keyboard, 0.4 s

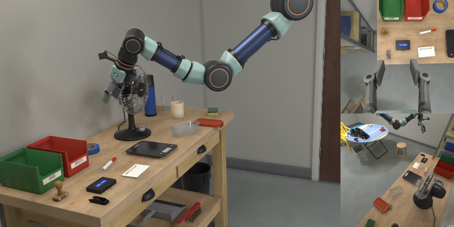R -234 346 1451, -45 85 27, 46 -4 89, 51. Base. Camera 1574, -2 28 96, 100 6 0

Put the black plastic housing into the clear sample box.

> a24 r2 s24 k2 x1
